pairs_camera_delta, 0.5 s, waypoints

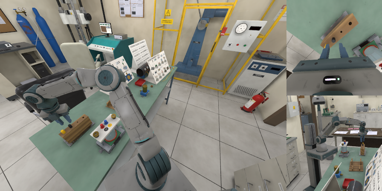R -470 159 579, 1 74 67, 93 -26 27, 31. Base. Camera 1528, 0 -75 -66

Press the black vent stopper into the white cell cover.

position x=-4 y=+9 z=+10 rotation rx=+0.1 ry=-0.8 rz=-0.1 | base forward=+0 left=+0 turn_left=+0.0
